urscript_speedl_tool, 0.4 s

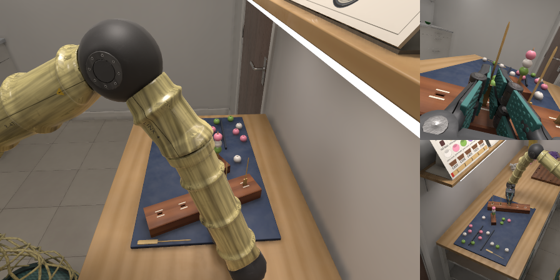R -10 550 490, -40 0 92, 92 0 40, 10. Base. Camera 647, 0 59 80, 100 0 0

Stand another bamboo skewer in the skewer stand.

speedl(in_tool([-0.022, 0.004, -0.003, 0.00, 0.01, 0.01]), a=5)
rq_move(255)
set_base([0.000, 0.000, 0.000])
